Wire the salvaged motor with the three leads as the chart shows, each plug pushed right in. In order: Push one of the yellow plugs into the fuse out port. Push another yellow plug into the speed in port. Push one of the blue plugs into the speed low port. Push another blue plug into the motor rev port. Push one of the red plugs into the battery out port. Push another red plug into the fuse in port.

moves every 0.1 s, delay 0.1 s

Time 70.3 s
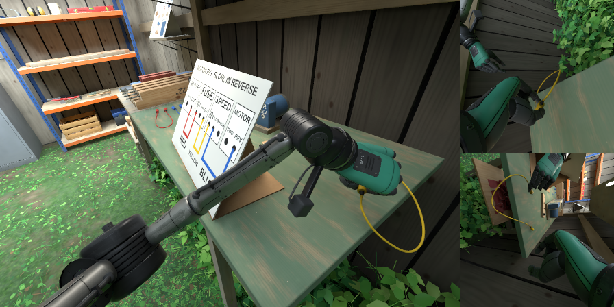C533 R627555309538576552420500560016t515525624i515569625m506543574r490540566l478539560e624544194 L562575323534577555415500552004t515467624i516441626m507456565r490457558l478459552e453573294 E517515

L505500495500501500500 B503501505
L504500496 B502501504
L502499497500501500500 B502500503
B501500503
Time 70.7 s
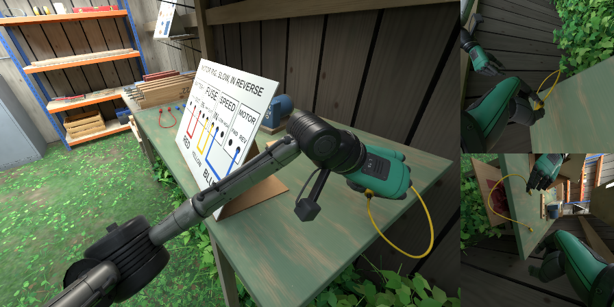C533 R627555309538576552420500560016t515525624i515569625m506543574r490540566l478539560e624544194 L564575321534577554415500553004t515467624i516441626m507456565r490457558l478459552e455573294 E517516

L501499498
hold
hold
hold
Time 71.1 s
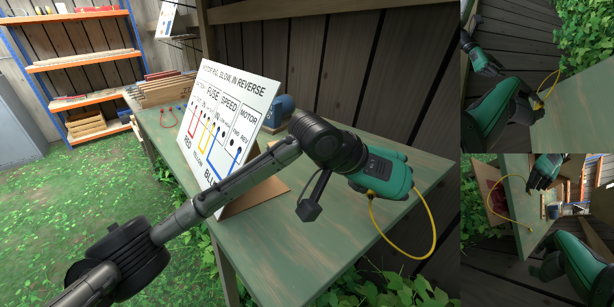C533 R627555309538576552420500560016t515525624i515569625m506543574r490540566l478539560e623544194 L564575321534577554416500554004t515467624i516441626m507456565r490457558l478459552e455573294 E517515

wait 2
R493503510500498500500
R486507522500495500500
R479513535500492500500
R475515543500491500500
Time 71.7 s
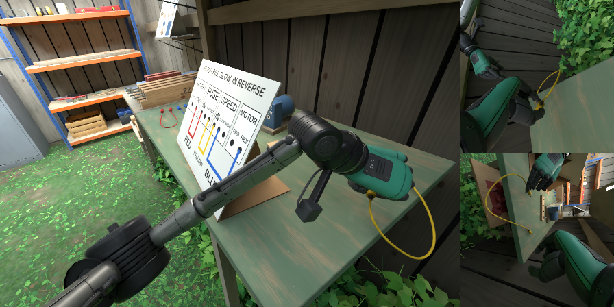C533 R623557315536577554417500556016t515525624i515569625m506543574r490540566l478539560e623551204 L564575321534577554416500554004t515467624i516441626m507456565r490457558l478459552e455573294 E517515

R472516546500490500500
R472516546501490500500
R472516546501490500500
R472516546501490500500
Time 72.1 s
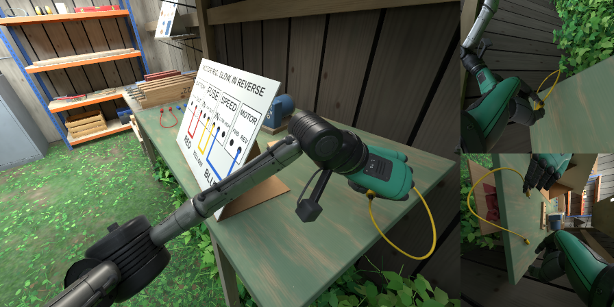C533 R612565335527577558410500543016t515525624i515569625m506543574r490540566l478539560e616558225 L564575321534577554416500554004t515467624i516441626m507456565r490457558l478459552e455573294 E517515

R474515543500490499500
R477513538500491499500
R483510529501494500500
R488507520501496500500
